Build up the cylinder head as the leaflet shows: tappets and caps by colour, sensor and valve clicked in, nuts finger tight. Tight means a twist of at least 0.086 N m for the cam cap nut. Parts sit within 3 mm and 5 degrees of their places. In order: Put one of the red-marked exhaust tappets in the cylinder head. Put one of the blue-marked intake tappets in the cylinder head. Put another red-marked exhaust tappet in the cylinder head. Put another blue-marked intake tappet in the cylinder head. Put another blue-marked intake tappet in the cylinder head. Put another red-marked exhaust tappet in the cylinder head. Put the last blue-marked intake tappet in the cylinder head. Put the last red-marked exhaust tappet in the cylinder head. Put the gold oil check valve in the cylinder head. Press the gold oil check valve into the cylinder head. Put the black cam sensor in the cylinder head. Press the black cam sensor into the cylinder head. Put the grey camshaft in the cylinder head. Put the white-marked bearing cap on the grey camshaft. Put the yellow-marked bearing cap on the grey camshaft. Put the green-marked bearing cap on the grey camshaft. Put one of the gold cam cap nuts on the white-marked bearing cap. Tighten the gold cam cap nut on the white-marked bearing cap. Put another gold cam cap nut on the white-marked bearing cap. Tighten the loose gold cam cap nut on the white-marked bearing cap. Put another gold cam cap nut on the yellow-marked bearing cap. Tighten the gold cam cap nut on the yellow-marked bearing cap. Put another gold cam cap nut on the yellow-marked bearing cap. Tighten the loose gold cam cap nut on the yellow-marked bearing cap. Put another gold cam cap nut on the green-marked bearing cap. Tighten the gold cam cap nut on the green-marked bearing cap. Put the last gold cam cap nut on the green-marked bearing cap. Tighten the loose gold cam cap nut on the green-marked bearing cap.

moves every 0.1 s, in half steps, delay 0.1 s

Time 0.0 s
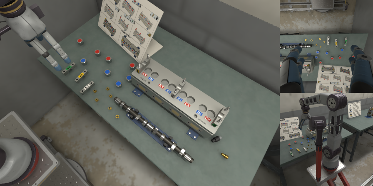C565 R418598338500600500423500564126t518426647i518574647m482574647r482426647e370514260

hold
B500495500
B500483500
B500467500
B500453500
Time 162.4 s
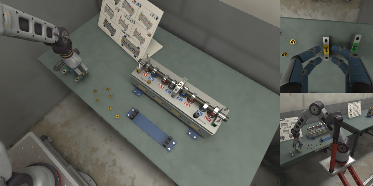C565 R411674368500600500417500556027t519478646i518522647m482522647r482478647e405541305

hold
R500510500
R500522500
R500528500
R500528500t500501500i500498500m500498500r500502500
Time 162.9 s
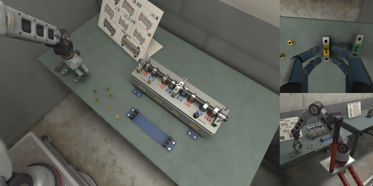C565 R411677368500600500417500556027t519478646i518522647m482522647r482478647e405542307

R500524500t500504500i500495500m500495500r500505500
R500518500t500504500m500495500r500505500
Rt500504500i500495500m500495500r500506500
Rt500504500i500495500m500495500r500506500
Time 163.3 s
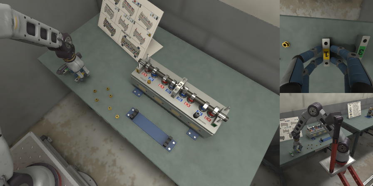C565 R411681368500600500417500556019t519482646i518517647m482518647r482483647e405545310

Rt500504500i500495500m500495500r500506500
Rt500505501i500499500m500499500r500500499
Rt500507497i500488495m500488495r500513494
Rt500515492i500476488m500476488r500525487
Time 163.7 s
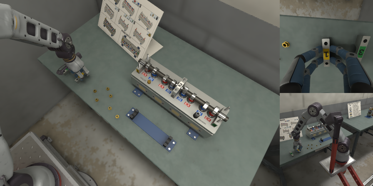C565 R411681367500600500417500556015t519485647i518516647m482516647r482485647e405545310

Rt500521488i500467481m500467481r500533482
Ri500469482m500468482
R502498501t500520490i500469483
R506486500r500531483
R514472499
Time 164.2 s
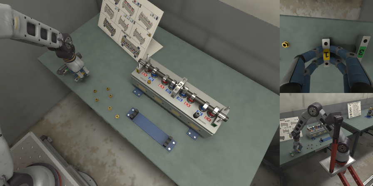C565 R412681368500600500417500556011t519486646i518514646m482514646r482487646e405545310

R534458497
R557450498500502500500
R579440496500504500500
R593434495
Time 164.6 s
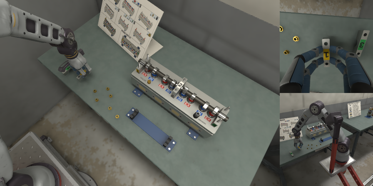C565 R418673367500600501418500557011t519486646i518514646m482514646r482487646e409541305

R602432494498504499500
R604432494498504499500
R606434495500504500500
R606434495500504500500
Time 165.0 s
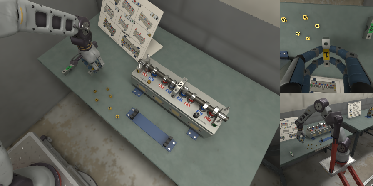C565 R439659366500600500419500559011t519486646i518514646m482514646r482487646e417536297

R606436495500504500500
R607436493498504499500
R609438495498504499500
R609440495500504500500
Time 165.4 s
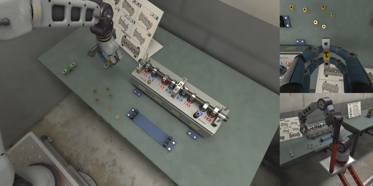C565 R462645365500600500421500561011t519486646i518514646m482514646r482487646e426535292

R606442495500504500500
R600446495
R588458495500502497500
R575470495501504498500
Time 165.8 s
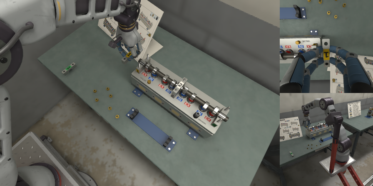C565 R484633364499600500422499563011t519486646i518514646m482514646r482487646e435538291

R552486497
R534506500
R516518500
R506524500
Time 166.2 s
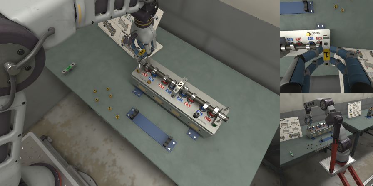C565 R496630364500600501424499564011t519486646i518514646m482514646r482487646e441541292

R500516500
hold
hold
R500500500
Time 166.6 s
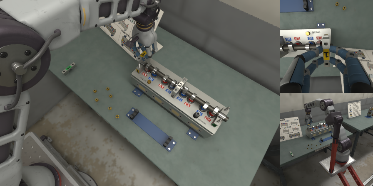C565 R497633364500600501424500565011t519486646i518514646m482514646r482487646e442542292

hold
R500502500
R500506500
R500510500
R500510500
R500508500r500530484
